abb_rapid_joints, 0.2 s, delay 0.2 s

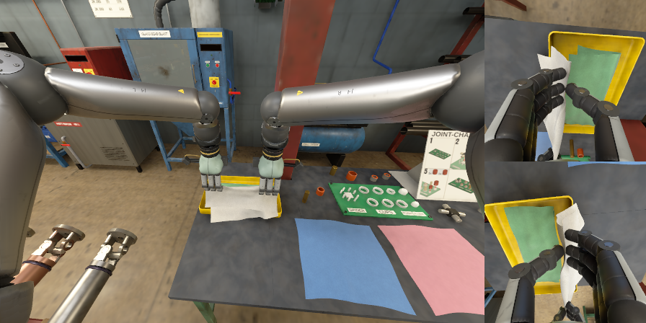R joints 123 10 -119 91 -67 32 -13, 547 -41 132, -1 0 -100, -100 -2 1, 0, tips 0 -10 143, 23 9 147, 0 8 144, -23 8 147. L joints 123 25 -122 97 -69 27 -20, 556 152 123, 0 0 -100, 100 2 0, 0, tips 0 9 144, 23 -8 147, 0 -8 145, -23 -8 147. Torso joints 652. Base. Head 6 37. Camera 142 9 561, 79 8 -61, 10 -100 0
T_ROB_R: MoveAbsJ [122.8,10.3,-119.2,90.8,-66.8,32.0,-12.6], vmax, fine, tool0;
T_ROB_R: g_MoveTo 0.3;
T_ROB_R: Set_thumb [0.0,-10.3,143.0];
T_ROB_R: Set_index [23.0,8.5,146.7];
T_ROB_R: Set_middle [0.0,7.7,143.7];
T_ROB_R: Set_ring [-23.0,8.0,146.7];
T_ROB_L: MoveAbsJ [123.1,24.6,-122.2,96.8,-69.3,27.4,-19.9], vmax, fine, tool0;
T_ROB_L: g_MoveTo 0.0;
T_ROB_L: Set_thumb [0.0,9.0,144.2];
T_ROB_L: Set_index [23.0,-7.9,146.5];
T_ROB_L: Set_middle [0.0,-8.3,145.1];
T_ROB_L: Set_ring [-23.0,-8.2,146.6];
Set_torso [652.4];
Set_base [0.0,0.0,0.0];
Set_head [5.6,37.3];

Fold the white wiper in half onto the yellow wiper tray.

T_ROB_R: MoveAbsJ [121.7,7.6,-121.3,83.8,-66.9,33.9,-16.9], vmax, fine, tool0;
T_ROB_R: g_MoveTo 0.0;
T_ROB_R: Set_thumb [0.0,-7.2,141.7];
T_ROB_R: Set_index [23.0,8.7,146.5];
T_ROB_R: Set_middle [0.0,1.0,140.7];
T_ROB_R: Set_ring [-23.0,7.5,146.1];
T_ROB_L: MoveAbsJ [120.9,20.3,-124.2,86.3,-69.2,29.8,-25.8], vmax, fine, tool0;
T_ROB_L: Set_thumb [0.0,1.5,140.4];
T_ROB_L: Set_index [23.0,-7.6,146.4];
T_ROB_L: Set_middle [0.0,-0.5,142.3];
T_ROB_L: Set_ring [-23.0,-7.9,146.4];
Set_base [0.0,0.1,0.0];
